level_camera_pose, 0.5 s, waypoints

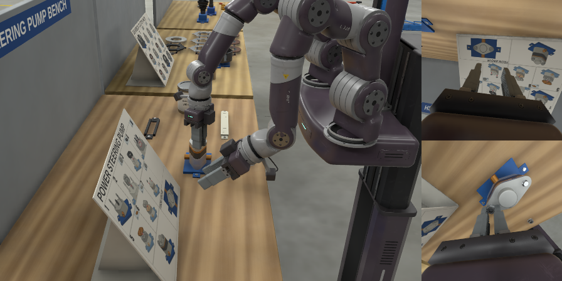R -21 627 1180, 0 100 0, 52 0 86, 15. L 5 580 914, -75 65 15, -20 0 -98, 45. Base. Camera 729, 1 46 89, 100 -2 0
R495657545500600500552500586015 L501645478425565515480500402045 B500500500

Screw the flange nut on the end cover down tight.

R494657544500600499580501559000
